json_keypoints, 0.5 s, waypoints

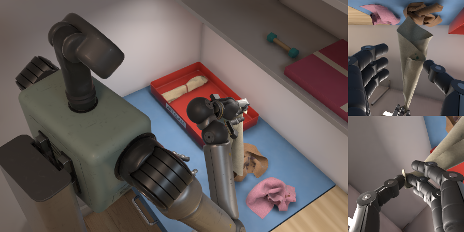R 534 -142 415, 83 -8 -55, -46 44 -77, 0, tips 0 -9 144, 23 18 147, 0 8 148, -23 18 147. L 385 -52 163, 81 -50 -32, 53 85 1, 55, tips 0 37 145, 23 -35 147, 0 -36 146, -23 -35 147. Base. Camera -283 -606 1349, 50 47 -73, 69 -73 1
{"right": {"points": [433.7, -131.7, 480.4, 538.2, -146.2, 422.3, 528.9, -137.4, 406.9], "thumb": [0.0, -8.9, 144.0], "index": [23.0, 17.5, 146.8], "middle": [0.0, 7.8, 148.0], "ring": [-23.0, 18.1, 146.9]}, "left": {"points": [288.4, 7.7, 200.5, 405.1, -20.4, 162.9, 365.2, -84.3, 162.4], "thumb": [0.0, 37.0, 144.9], "index": [23.0, -35.4, 146.5], "middle": [0.0, -36.0, 146.5], "ring": [-23.0, -35.2, 146.7]}, "base": [0.0, 0.0, 0.000]}

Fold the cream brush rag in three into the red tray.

{"right": {"points": [450.0, -138.1, 488.2, 560.2, -147.7, 440.6, 554.2, -133.3, 428.0], "thumb": [0.0, -7.8, 144.6], "index": [23.0, 17.1, 146.6], "middle": [0.0, 3.2, 145.8]}, "left": {"points": [288.4, 7.5, 200.6, 405.0, -20.6, 162.9, 365.1, -84.6, 162.4], "thumb": [0.0, 37.1, 144.8], "index": [23.0, -35.4, 146.6], "middle": [0.0, -35.8, 146.3], "ring": [-23.0, -35.3, 146.7]}}
